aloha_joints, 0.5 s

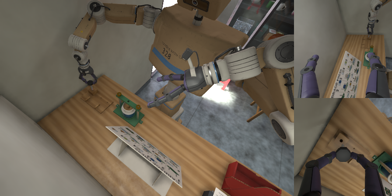R joints 96 45 -124 78 -61 10 -11, 426 -419 146, 1 0 -100, -71 71 -1, 34, tips 0 -25 145, 0 26 146. L joints 105 44 -47 124 -83 6 -159, 406 128 560, 54 -61 -58, -83 -49 -26, 126, tips 0 75 146, 0 -74 147. Torso joints 670. Base. Camera 648 287 902, -46 -37 -81, -71 69 9
[1.826, 0.774, -0.825, 2.159, -1.447, 0.108, -2.767, 1.00, 0.000, 0.075, 0.146, 0.000, -0.074, 0.147, 1.675, 0.784, -2.159, 1.356, -1.071, 0.169, -0.188, 0.27, 0.000, -0.025, 0.145, 0.000, 0.026, 0.146, 0.670, 0.000, 0.000, 0.000]

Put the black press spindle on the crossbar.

[1.827, 0.775, -0.824, 2.161, -1.448, 0.109, -2.765, 1.00, 0.000, 0.075, 0.146, 0.000, -0.074, 0.147, 1.787, 0.534, -2.204, 1.419, -1.086, 0.264, -0.776, 0.15, 0.000, -0.001, 0.135, 0.000, -0.011, 0.129, 0.670, 0.000, 0.000, 0.000]
